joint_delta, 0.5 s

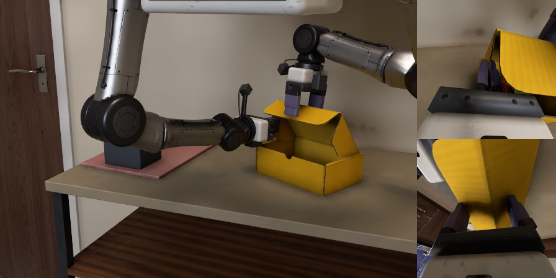R joints 41 12 -70 100 51 -102 3, 380 30 183, -12 3 -99, 94 -30 -13, 77. L joints -20 3 -13 101 -23 7 22, 411 125 127, 96 -28 -6, -28 -96 2, 2. Torso joints 567. Base. Camera -752 -427 451, 80 53 -27, 55 -84 0

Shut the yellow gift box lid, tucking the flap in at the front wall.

L500499501498503505499516 B500500500
